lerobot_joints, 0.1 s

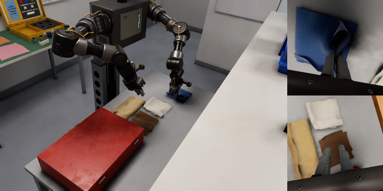R joints 111 65 -124 124 -45 2 55, 459 -305 211, 22 41 -88, 97 0 24, 19. L joints 86 -15 -129 64 -70 11 -7, 516 47 34, -2 29 -96, 4 -96 -29, 7. Torso joints 795. Base. Camera 1027 -1113 941, -45 66 -60, 80 60 7
{"right_j1.pos": 111.4, "right_j2.pos": 64.6, "right_j3.pos": -123.9, "right_j4.pos": 124.5, "right_j5.pos": -45.4, "right_j6.pos": 1.9, "right_j7.pos": 54.5, "right_grip.pos": 17, "left_j1.pos": 85.9, "left_j2.pos": -14.5, "left_j3.pos": -129.2, "left_j4.pos": 63.9, "left_j5.pos": -70.5, "left_j6.pos": 10.7, "left_j7.pos": -6.8, "left_grip.pos": 6, "t1.pos": 794.8, "forward.pos": 0.0, "left.pos": 0.0, "turn_left.pos": 0.0}

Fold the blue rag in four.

{"right_j1.pos": 111.4, "right_j2.pos": 64.6, "right_j3.pos": -123.9, "right_j4.pos": 124.5, "right_j5.pos": -45.4, "right_j6.pos": 1.9, "right_j7.pos": 54.5, "right_grip.pos": 17, "left_j1.pos": 85.9, "left_j2.pos": -14.0, "left_j3.pos": -128.7, "left_j4.pos": 64.4, "left_j5.pos": -69.8, "left_j6.pos": 10.3, "left_j7.pos": -6.7, "left_grip.pos": 16, "t1.pos": 794.7, "forward.pos": 0.1, "left.pos": 0.0, "turn_left.pos": 0.0}
